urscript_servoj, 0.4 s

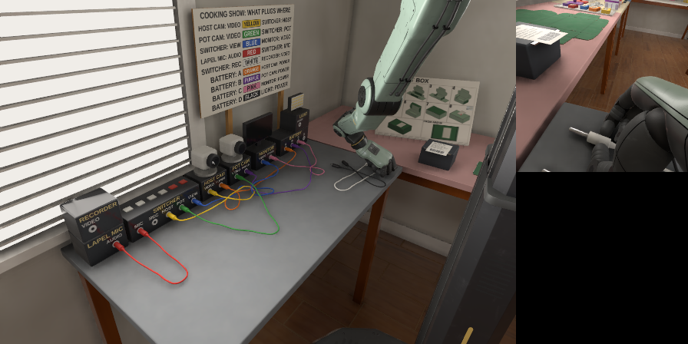R joints 57 29 33 -45 -79 159, 213 -532 -2, -9 -46 -88, -98 20 0, 3, tips 23 40 129, 24 71 131, 8 52 89, -14 48 79. Torso joints 805. Base. Camera 24 727 635, 46 -75 -48, -85 -53 1
servoj([1.0022, 0.5058, 0.5836, -0.7823, -1.3712, 2.7831])
rq_move(249)
set_thumb([0.023, 0.040, 0.129])
set_index([0.024, 0.071, 0.131])
set_middle([0.008, 0.052, 0.089])
set_ring([-0.014, 0.048, 0.079])
set_torso([0.805])
set_base([0.000, 0.000, 0.0000])

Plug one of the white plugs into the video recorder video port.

servoj([1.0024, 0.5086, 0.5741, -0.7840, -1.3690, 2.7869])
rq_move(255)
set_thumb([0.023, 0.051, 0.123])
set_index([0.026, 0.059, 0.124])
set_middle([0.008, 0.052, 0.086])
set_ring([-0.014, 0.048, 0.077])
set_base([0.000, 0.000, -0.0001])
